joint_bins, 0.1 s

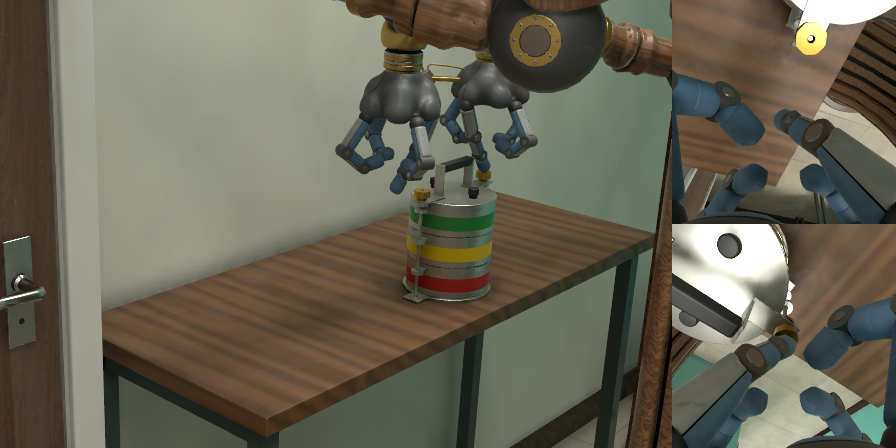R joints 73 68 -86 137 77 -108 160, 473 -302 209, 0 0 -100, -16 -99 0, 12, tips 0 2 177, 34 0 132, 0 34 132, -35 0 132. L joints 19 103 -103 122 94 -72 164, 480 -54 220, 1 0 -100, -46 -89 0, 15, tips 0 0 179, 34 0 132, 0 -34 132, -34 0 132. Torso joints 416. Camera -506 1327 711, 59 -74 -32, -77 -63 4

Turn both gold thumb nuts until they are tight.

128 128 128 128 128 128 128 44 128 128 128 128 128 128 128 128 128 128 128 128 128 128 128 128 128 128 128 19 128 128 128 128 128 128 128 128 128 128 128 128 128
